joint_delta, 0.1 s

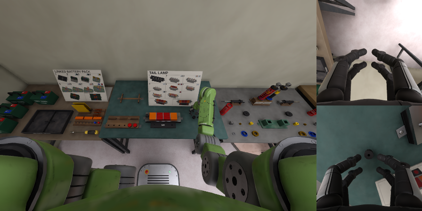R joints 13 13 15 72 136 126 62, 523 -302 45, -1 0 -100, 50 86 0, 36, tips 19 -26 146, 18 26 147, -18 26 147, -18 -26 146. L joints 89 -28 64 72 44 -125 -37, 91 588 124, 0 15 -99, -99 -14 -2, 10, tips 18 13 146, 18 -13 146, -18 -13 146, -18 13 146. Torso joints 835. Base. Head 0 57. Camera 102 1 818, 54 0 -84, 0 -100 0

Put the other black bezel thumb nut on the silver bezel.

R500504480493528456527499t500500500i500500500m500500500r500501500 L500500500500500500500499t500500500i500500500m500501500r500500500 B500500500 E500499
